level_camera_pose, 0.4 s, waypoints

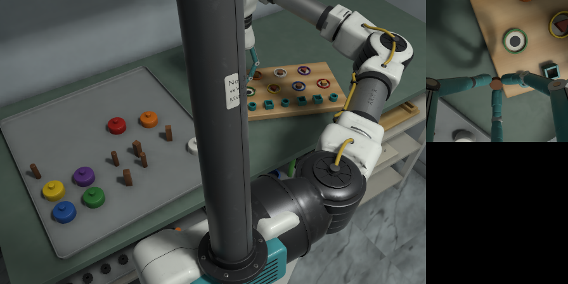R 65 752 899, 0 100 -1, 76 -1 -65, 15, tips 0 -15 199, 12 6 199, -11 6 200. Base. Camera 836, 0 74 67, 100 0 0
R516688475500600499576499435015t500500500i500500500m500500500 B500500500

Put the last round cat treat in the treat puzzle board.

R527696487500600500576500435001t500502500i496498499m504498499
